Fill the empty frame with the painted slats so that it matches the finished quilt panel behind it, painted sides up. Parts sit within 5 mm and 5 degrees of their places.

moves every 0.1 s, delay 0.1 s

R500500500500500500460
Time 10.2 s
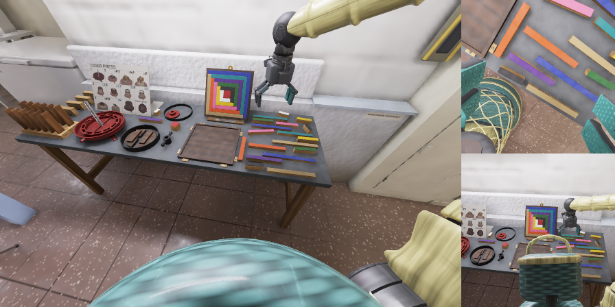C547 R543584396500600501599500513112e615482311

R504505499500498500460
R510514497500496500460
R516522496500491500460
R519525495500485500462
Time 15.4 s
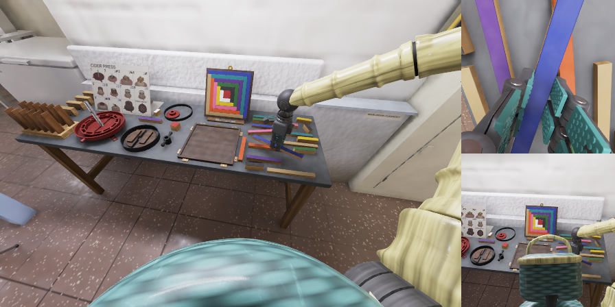C547 R556638395501600500561500579021e630513328

R465498511500519500500e466493519
R465499511500519500500e465493519
R465499512500519500500e464494518
R465500512500519500500e464494516
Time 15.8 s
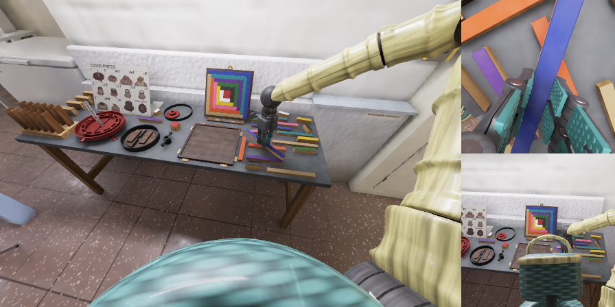C547 R539638401501600499583500555021e610508339

R465500511500519500500e464496515
R465499511500519500500e465496514
R465499511500519500500e465497513
R465501512500519500500e464499513
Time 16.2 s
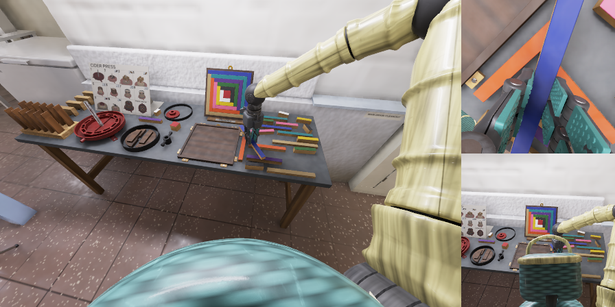C547 R523638406501600498596500528021e594507345

R465502512500519500500e464500512
R465503511500519500500e464501511
R466506510500519500500e465503510
R468510511500519500500e465506510
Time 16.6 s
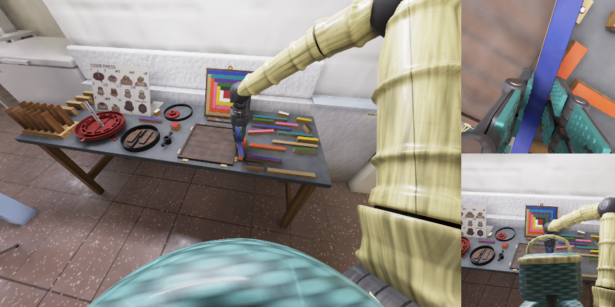C547 R508639411501600497600499500021e578507351

R475514509500516501500e471508510
R485517504501511501500e481508508
R494513501501506500500
R499506500
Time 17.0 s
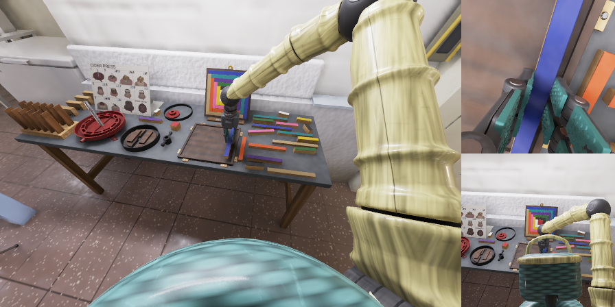C547 R501646414500600498598500481021e568511354

hold
R500500500
hold
R500503500
R501509499501499501500
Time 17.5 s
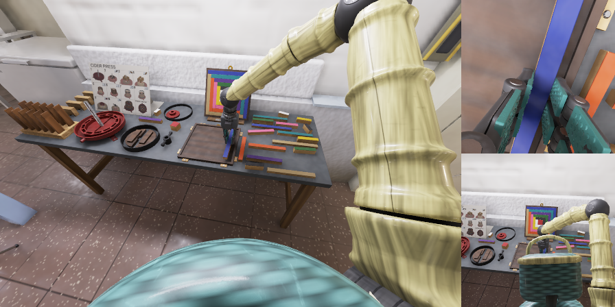C547 R501646414500600498598500481021e568511354

R501511500
R501506502501500500500
R500502503
R499502501502500500500
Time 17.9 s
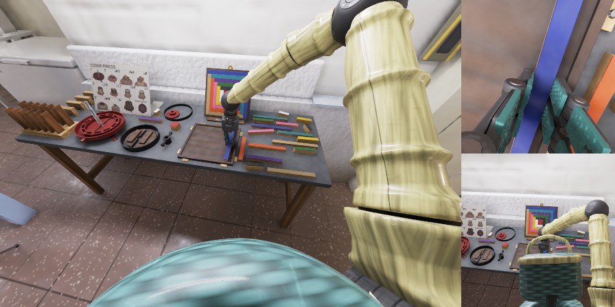C547 R501650414499600499598500482021e567512355

R500504500
R500504499502500500500
R500503498501500500510
R500502499501500500504
